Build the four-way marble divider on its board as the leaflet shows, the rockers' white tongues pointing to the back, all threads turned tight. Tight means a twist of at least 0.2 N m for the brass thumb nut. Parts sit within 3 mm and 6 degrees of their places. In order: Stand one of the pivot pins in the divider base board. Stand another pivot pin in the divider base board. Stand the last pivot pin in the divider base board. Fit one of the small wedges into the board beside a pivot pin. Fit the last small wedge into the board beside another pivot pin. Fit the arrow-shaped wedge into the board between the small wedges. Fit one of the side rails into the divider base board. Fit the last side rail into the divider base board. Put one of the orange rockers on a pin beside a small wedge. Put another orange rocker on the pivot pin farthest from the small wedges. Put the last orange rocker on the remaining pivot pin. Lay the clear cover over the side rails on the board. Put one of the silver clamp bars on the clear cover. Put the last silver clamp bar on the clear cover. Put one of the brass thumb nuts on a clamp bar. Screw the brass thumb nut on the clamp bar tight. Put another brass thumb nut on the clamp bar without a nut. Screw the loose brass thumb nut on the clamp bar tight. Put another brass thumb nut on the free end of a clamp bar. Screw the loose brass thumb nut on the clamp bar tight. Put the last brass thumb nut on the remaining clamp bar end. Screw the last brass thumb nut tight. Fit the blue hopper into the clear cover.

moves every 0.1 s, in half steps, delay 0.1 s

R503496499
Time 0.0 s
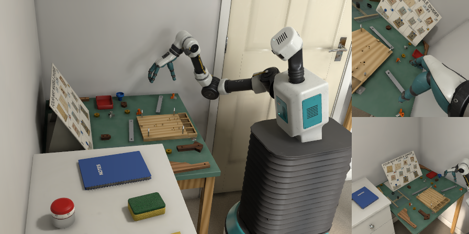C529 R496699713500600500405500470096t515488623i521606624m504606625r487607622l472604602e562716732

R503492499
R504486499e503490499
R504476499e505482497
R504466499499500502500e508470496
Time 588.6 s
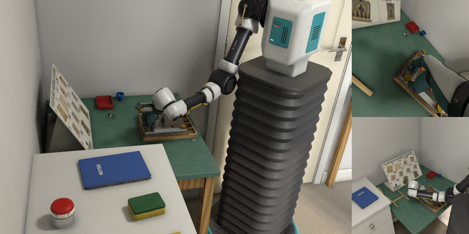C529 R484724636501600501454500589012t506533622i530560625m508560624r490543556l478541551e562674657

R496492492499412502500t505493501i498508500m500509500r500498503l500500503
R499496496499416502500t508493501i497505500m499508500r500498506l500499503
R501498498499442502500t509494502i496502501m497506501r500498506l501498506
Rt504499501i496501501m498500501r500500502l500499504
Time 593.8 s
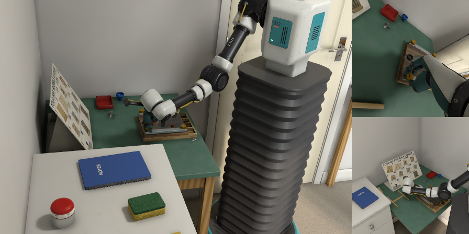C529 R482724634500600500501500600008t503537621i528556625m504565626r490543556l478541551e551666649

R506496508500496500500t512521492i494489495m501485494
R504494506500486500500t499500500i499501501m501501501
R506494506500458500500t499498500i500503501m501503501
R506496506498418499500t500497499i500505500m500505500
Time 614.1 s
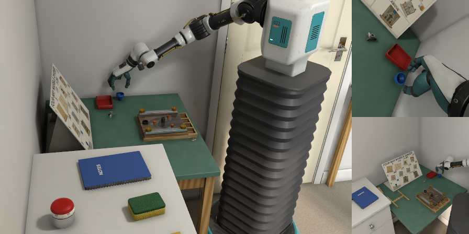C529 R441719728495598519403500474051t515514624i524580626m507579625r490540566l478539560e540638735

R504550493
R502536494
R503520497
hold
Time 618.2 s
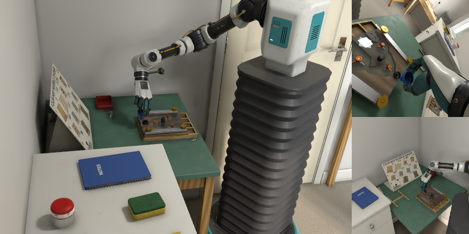C529 R476715656482598493539500408035t514521624i524571626m506571625r490542556l478542551e538649722

R515498499500496500500
hold
hold
R500498500501500498500t502510498m500495498r500501500
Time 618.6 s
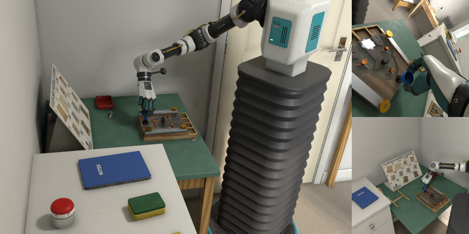C529 R479715656482598492542500409035t514521624i524571626m506571625r490542556l478542551e539649723

hold
R501498498
R501504498
R501510498
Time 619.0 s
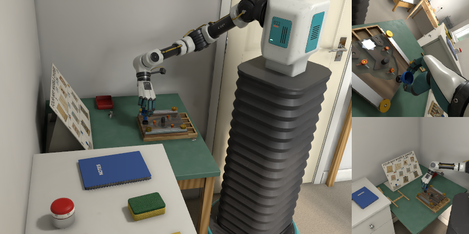C529 R478715656483598492542500409035t516521624i524571626m506571625r490543556l478542551e539649723

R501512498
R501508498
R503504497
hold
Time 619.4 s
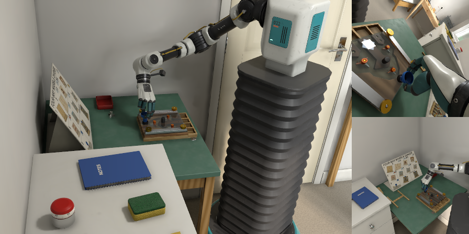C529 R478718656483598492542500409035t516521624i524571626m506571625r490543556l478542551e539651721

R504498499
R504498501
R501500503t500511499m500496499
hold
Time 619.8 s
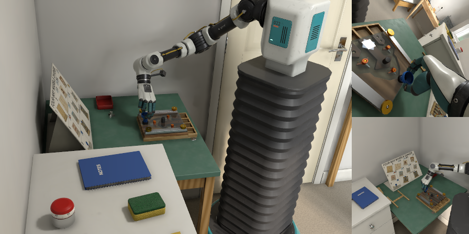C529 R479718656483598492542500409035t516520624i524571626m506570625r490543556l478542551e539651721

R499498497
hold
R501498498
R503498499
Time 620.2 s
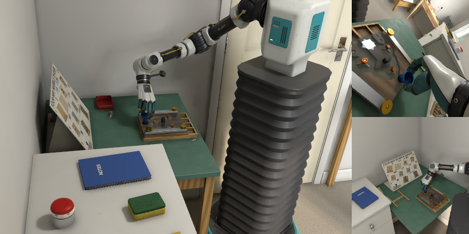C529 R478718656483598492542500409035t515521625i524571626m506571625r490543556l478542551e539652721

hold
R503498499
hold
hold
hold
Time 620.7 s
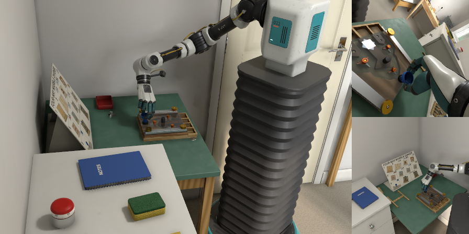C529 R478719656483598492542500409035t515521625i524571626m506571625r490543556l478542551e539652721

hold
hold
R500498500
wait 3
R501498498
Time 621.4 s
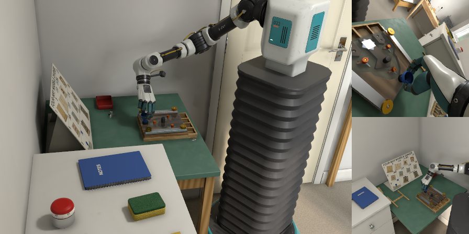C529 R478719657483598492542500409035t515521625i524571626m506571625r490543556l478542551e539652721

R501500496
R501502496
R503502497
R503500499
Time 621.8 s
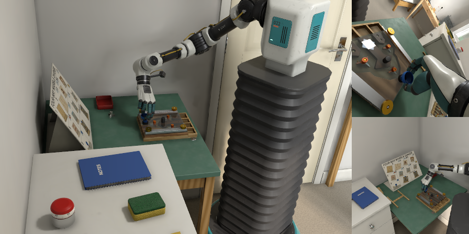C529 R478719656483598492542500409035t515521625i524571626m506571625r490543556l478542551e540652720

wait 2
Rt500505499i499497499m500498499
Rt501500500i500499500m500499500
R501494498t500498500i500502500m500502500
R501490498t500496500i500504500m500504500
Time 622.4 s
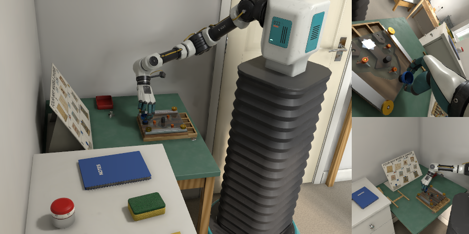C529 R478720656483598492542500409037t515520625i524571626m506571625r490543556l478542551e540653720

R503468499t500491500i500512500m500511500r500499502l500499501
R505446497t500484499i500518499m500517500r500498504l501497503
R513424487t500488499i500513499r500499503l500499503
R523414474i500506500m500507500r500499506l501499505
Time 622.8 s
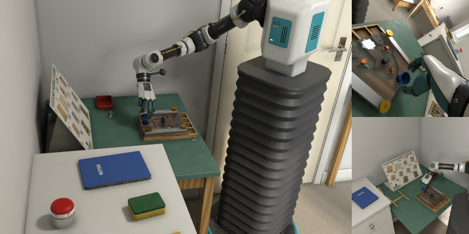C529 R478715656483598492542500409057t515510625i524583626m506582625r490542558l478541553e538649723

R535418457t500499500l501499504
R543430447r500499505l501499504
R542446448r500500502
R534458459r500500502l500500502
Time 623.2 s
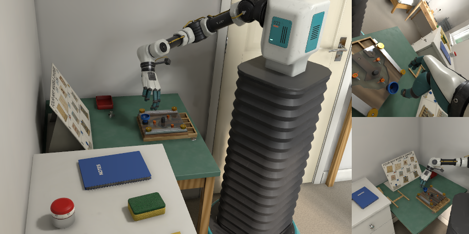C529 R484699649483598492542500409070t515504624i524589626m506589625r490540564l479539558e536640729

R521474475l500500501
hold
hold
hold
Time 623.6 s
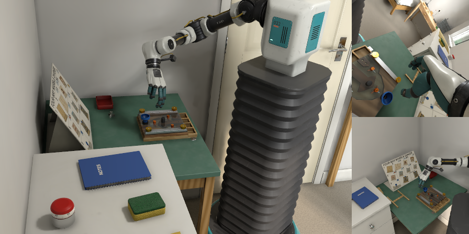C529 R489694644483598492542500409070t515504624i524589626m506589625r490540566l479539560e535640728

hold
hold
hold
hold
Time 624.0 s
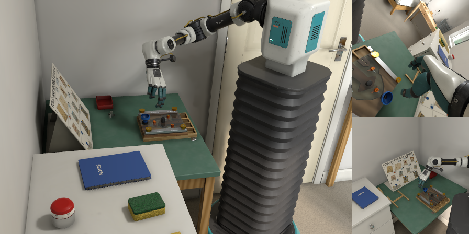C529 R489694644483598492542500409070t515504624i524589626m506589625r490540566l479539560e535640728

hold
hold
hold
hold
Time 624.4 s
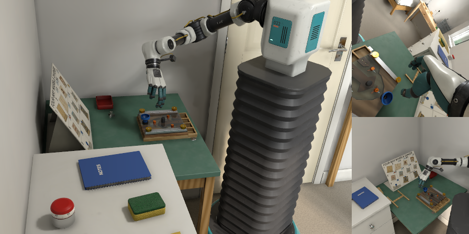C529 R489694644483598492542500409070t515504624i524589626m506589625r490540566l479539560e535640728

done
